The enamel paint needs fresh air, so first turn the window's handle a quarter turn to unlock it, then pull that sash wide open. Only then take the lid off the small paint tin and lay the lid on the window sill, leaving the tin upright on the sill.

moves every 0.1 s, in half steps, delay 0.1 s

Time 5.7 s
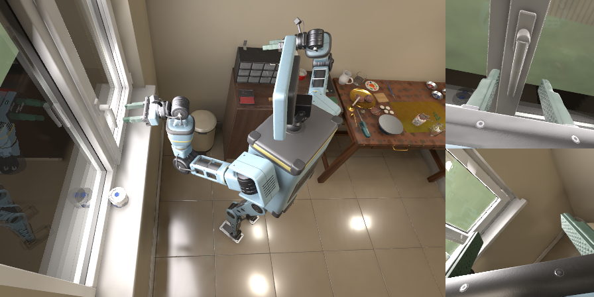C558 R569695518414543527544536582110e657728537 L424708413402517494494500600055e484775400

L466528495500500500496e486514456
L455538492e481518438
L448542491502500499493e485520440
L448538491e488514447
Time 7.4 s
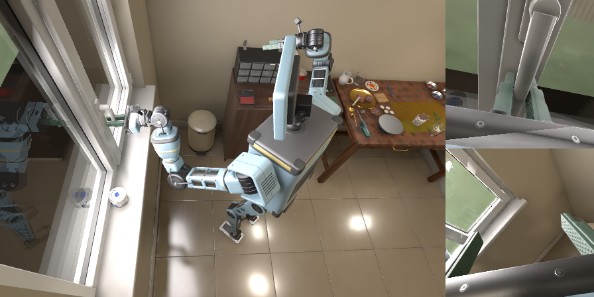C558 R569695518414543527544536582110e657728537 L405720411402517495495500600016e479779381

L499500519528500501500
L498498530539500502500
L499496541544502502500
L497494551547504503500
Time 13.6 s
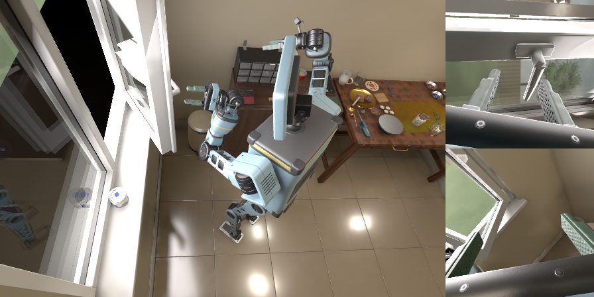C558 R569695518414543527544536582110e657728537 L481710439403481483514404523055e512789419

L483568421474480516500
L475572423474482511500
L468572426475484508500
L465572433475486504503
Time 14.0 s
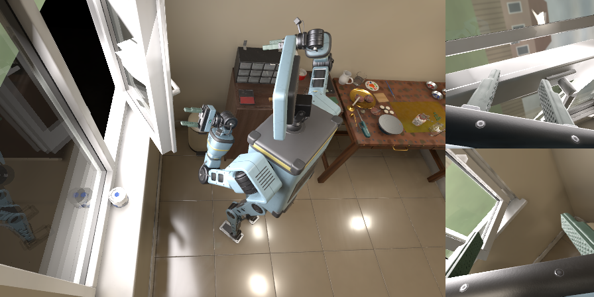C558 R569695518414543527544536582110e657728537 L478725422409467475520412543055e513807394

L463574434474486502500e493526357
R489500492496500502500 L460576435474488498509e497512355
R467502479488498504500 L456576437472492494500e502500361
R441504465481496507500 L452576439470494491508e508488363
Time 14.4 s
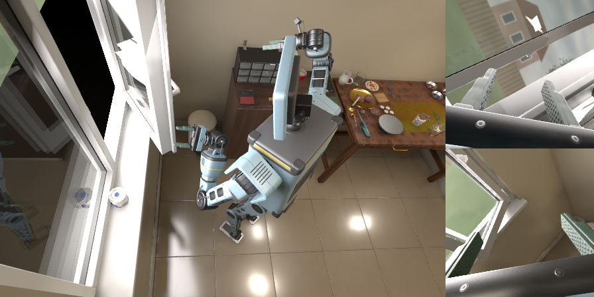C558 R568695518414543527544537582110e656728537 L470741408412460474517423562066e511813363

R420504451474494511500 L451576440471498488500e508476367
R410502441469492514500 L452570442472500485508
R403506440466492513500 L453570444469504480500
R404502437466492513500 L453562445469506480507
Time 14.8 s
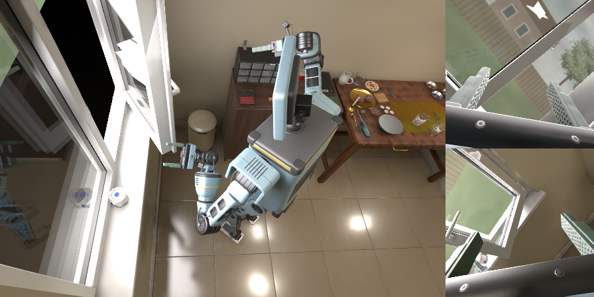C558 R552696508410541515537555575110e641727540 L460757395409462481510438578082e513808334

R403504435464492514500 L456558446471508479500
R404504437465492516493 L459554447473510478507
R406504436465492516500 L462548450473510478500
R408504435467490515478 L464544453473512478507
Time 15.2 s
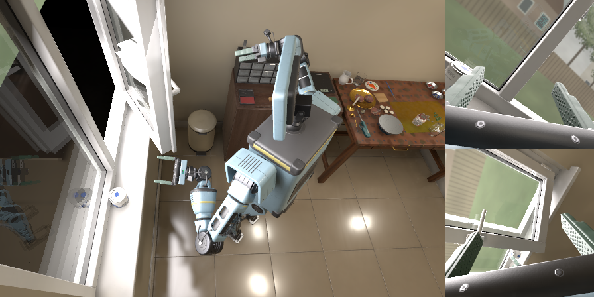C558 R529697492405532498525578557110e615731538 L449771382403475496507458590096e514787305

R409502437466492513500 L465542455475514477500e508406433
R409502437464492514463 L467540454476514476506e539436441
R408502435467492515500 L469536453476516476500e559458453
R409502437467492515471 L471534452475516479500e555456458
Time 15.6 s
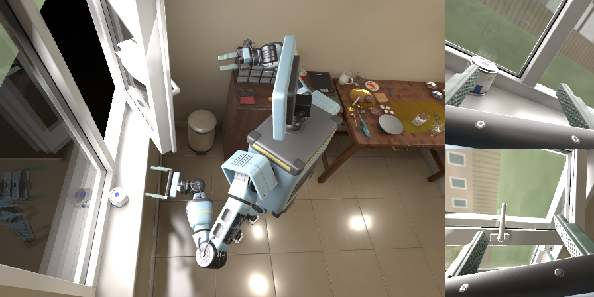C558 R511698479403522487515591539086e601736534 L442779373401490509511472595109e517774295

R408500440469492514500e421536453 L471532452475516479500e550460465
R403504444470494511496e423538448 L466534452475518479500e550474474
R404496446472494512500e427532439 L466530452477518482500e543480480
R410500457476496510500e438530442 L469532458479516486500e525484487
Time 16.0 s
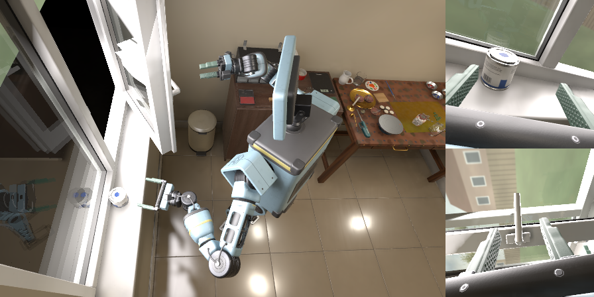C558 R490699466403508478504598517055e583744523 L435786363403509522520488597109e529766287

R423498470482496509500e452520451 L471528470481512490500e509492495
R449498484488498506500e470512468 L477520482487506493500e500498500
R478498496e485506485 L490508494495502498500e498500501
hold
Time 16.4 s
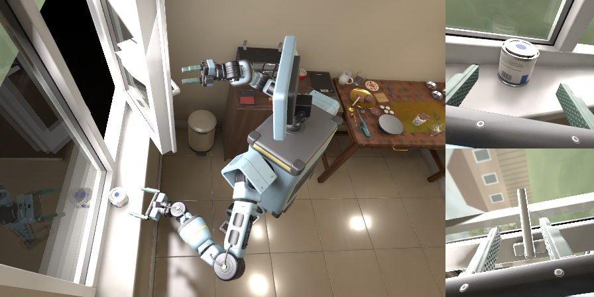C558 R474699458403499474498600503055e572748513 L429792356406521528529499596109e532764285

L502500499
hold
hold
hold
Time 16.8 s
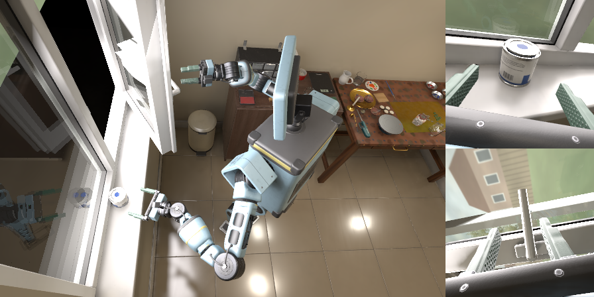C558 R474699458403498474498600502055e572748512 L429793355406521528529500596109e532764285

R474502493500500500496
R447504485500500500488
R431504480
R429504481500500500490
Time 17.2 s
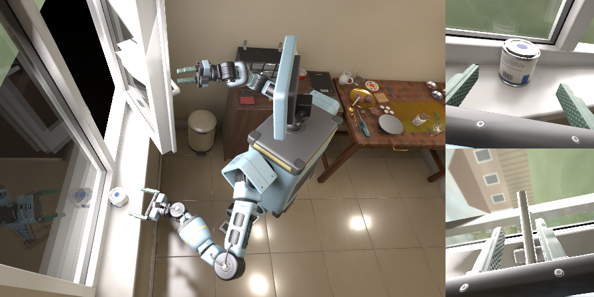C558 R468699456403498474498600502043e569748509 L429792356406521528529500596109e532764285

R440504484e475480466
R456500489
R477498494
hold
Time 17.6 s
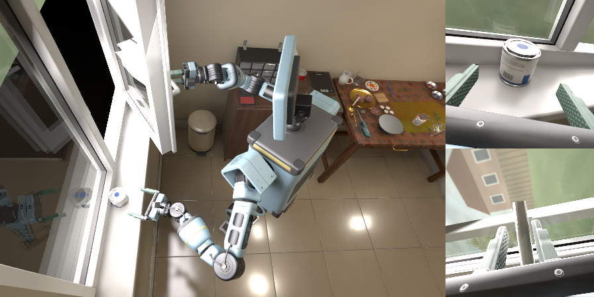C558 R455700453403498474498600503033e563744501 L429793355406521528529500596109e532764285

hold
R501500502500500500467
hold
hold
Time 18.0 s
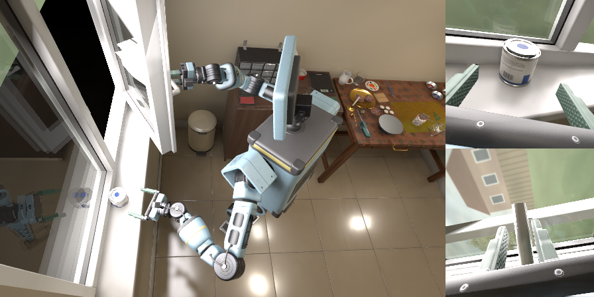C558 R454700452403499474498600503030e563743500 L429793355406521528529500596109e532764285

hold
hold
hold
R514488510503498505500 L487508505e489514508
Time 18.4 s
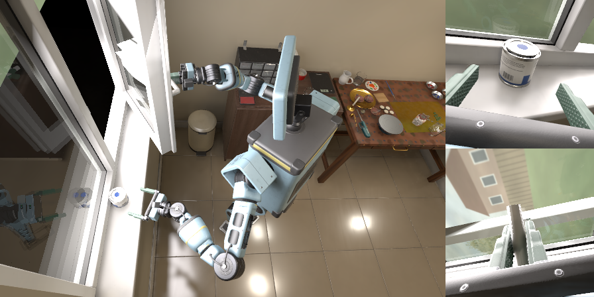C558 R454701452403500474499600501017e563744500 L429792356406521528529500596109e532764285

R530488523503494505500 L471516509500500500495e479528516
R545488539503490505500 L459518512e466524518
R556488552505488504500 L455518512498500501496e459514517
R566488565505486504500 L455516512e456510519
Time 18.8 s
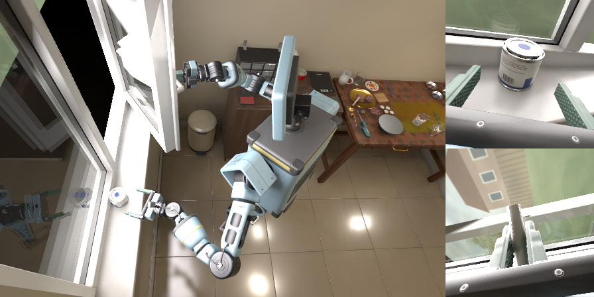C558 R459701456405499469499600500017e567745506 L423796357406521528529499596104e528768288

R568488575505484506500 L456514511500500500496
R568488582505484506500 L459508512
R563488587505484506500 L463508510499500498496
R556488590505484506500 L467506510
